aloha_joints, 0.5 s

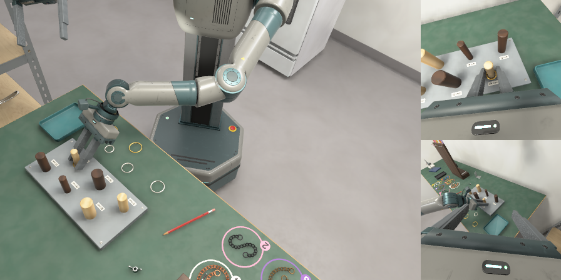R joints -7 69 47 134 -94 80 36, 491 -462 301, 77 25 -58, 8 -95 -30, 128. L joints 71 -14 -80 61 -139 58 39, 721 -324 35, 51 -43 -74, -64 -77 0, 31. Torso joints 689. Camera 1278 70 923, -64 0 -77, -13 99 11
[1.232, -0.251, -1.395, 1.057, -2.422, 1.019, 0.682, 0.25, -0.121, 1.207, 0.821, 2.332, -1.649, 1.402, 0.635, 1.00, 0.689]

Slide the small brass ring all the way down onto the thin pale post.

[1.231, -0.252, -1.396, 1.053, -2.422, 1.016, 0.681, 0.36, -0.121, 1.208, 0.820, 2.331, -1.649, 1.401, 0.635, 1.00, 0.689]
